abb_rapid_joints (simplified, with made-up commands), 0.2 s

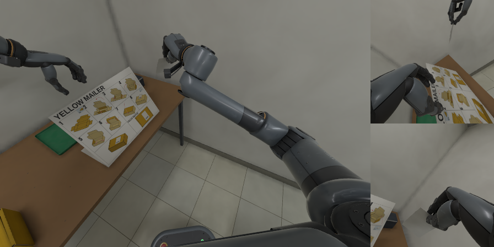R joints 48 35 -40 108 3 -53 54, 685 -9 1139, 67 24 -71, 66 24 71, 0, tips 17 38 123, 24 52 125, 6 51 124, -14 43 56. L joints 117 96 -123 90 -45 43 147, 598 327 1098, 7 -5 -100, -87 49 -9, 52, tips 17 -12 124, 27 -81 125, 6 -81 125, -16 -81 121. Torso joints 626. Base. Head -7 49. Camera 127 -10 1378, 66 -8 -75, -12 -99 0
T_ROB_R: MoveAbsJ [48.2,35.3,-40.0,108.1,3.5,-52.8,53.7], v10, fine, tool0;
T_ROB_R: g_MoveTo 0.0;
T_ROB_R: Set_thumb [17.1,38.2,123.3];
T_ROB_R: Set_index [23.9,51.6,124.6];
T_ROB_R: Set_middle [5.6,50.9,124.5];
T_ROB_R: Set_ring [-13.6,43.1,56.3];
T_ROB_L: MoveAbsJ [116.7,96.2,-122.8,90.2,-45.4,43.5,146.5], v10, fine, tool0;
T_ROB_L: g_MoveTo 52.0;
T_ROB_L: Set_thumb [16.7,-12.2,123.6];
T_ROB_L: Set_index [26.6,-80.5,124.6];
T_ROB_L: Set_middle [5.6,-81.0,124.8];
T_ROB_L: Set_ring [-15.6,-81.1,121.0];
Set_torso [625.8];
Set_base [0.0,0.0,0.0];
Set_head [-6.9,48.7];

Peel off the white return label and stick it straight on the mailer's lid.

T_ROB_R: MoveAbsJ [48.3,35.1,-40.1,108.0,3.4,-52.8,53.7], v400, fine, tool0;
T_ROB_R: g_MoveTo 0.6;
T_ROB_R: Set_thumb [17.9,44.4,121.5];
T_ROB_R: Set_index [24.0,47.6,123.7];
T_ROB_R: Set_middle [5.6,48.6,123.3];
T_ROB_R: Set_ring [-13.5,43.2,56.3];
T_ROB_L: MoveAbsJ [116.6,96.2,-122.8,90.1,-45.2,43.5,146.3], v300, fine, tool0;
T_ROB_L: g_MoveTo 52.2;
T_ROB_L: Set_thumb [16.8,-12.0,123.6];
T_ROB_L: Set_index [26.5,-80.7,124.6];
T_ROB_L: Set_middle [5.6,-80.9,125.0];
T_ROB_L: Set_ring [-15.6,-81.2,121.1];
Set_base [-60.7,1.0,-1.9];
